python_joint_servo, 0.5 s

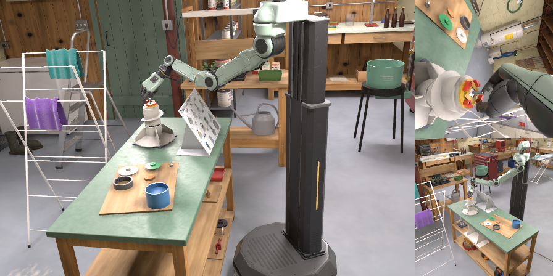R joints 60 53 53 43 -82 -109, 589 -603 261, 37 -43 -82, 76 65 0, 10, tips 20 36 149, 21 76 150, 9 53 78, -13 51 69. Torso joints 704. Base. Camera 888 1737 982, -25 -89 -39, -95 30 -7
arm.servo_j([1.051, 0.922, 0.926, 0.753, -1.424, -1.910])
arm.gripper.move(0.010)
arm.move_thumb(0.020, 0.036, 0.149)
arm.move_index(0.021, 0.076, 0.150)
arm.move_middle(0.009, 0.053, 0.078)
arm.move_ring(-0.013, 0.051, 0.069)
torso.move(0.704)
base.move(0.000, 0.000, 0.000)

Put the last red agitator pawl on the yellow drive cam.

arm.servo_j([1.051, 0.917, 0.925, 0.753, -1.420, -1.915])
arm.gripper.move(0.000)
arm.move_thumb(0.020, 0.042, 0.147)
arm.move_index(0.022, 0.070, 0.149)
